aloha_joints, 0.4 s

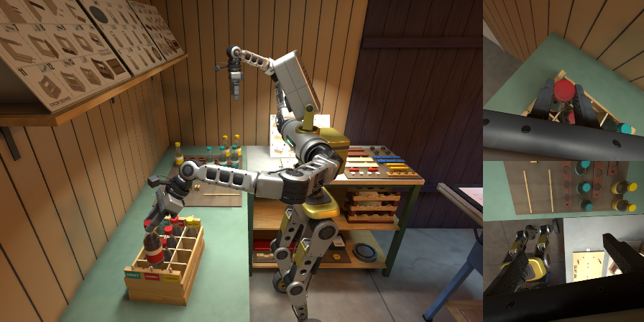R joints 6 138 21 89 -39 111 -164, 302 -356 508, 0 0 -100, 0 -100 0, 110. L joints 106 47 -101 72 -109 61 45, 670 353 302, 67 15 -73, 23 -97 0, 28. Torso joints 472. Base. Camera 506 1012 826, -15 -88 -45, -98 17 0
[1.850, 0.812, -1.766, 1.260, -1.896, 1.057, 0.784, 0.25, 0.108, 2.407, 0.368, 1.557, -0.674, 1.929, -2.864, 1.00, 0.472, 0.000, 0.000, 0.000]

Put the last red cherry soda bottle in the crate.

[1.748, 0.833, -1.789, 1.301, -1.983, 0.964, 0.870, 0.00, 0.108, 2.407, 0.368, 1.558, -0.673, 1.930, -2.863, 1.00, 0.472, 0.000, 0.000, 0.000]
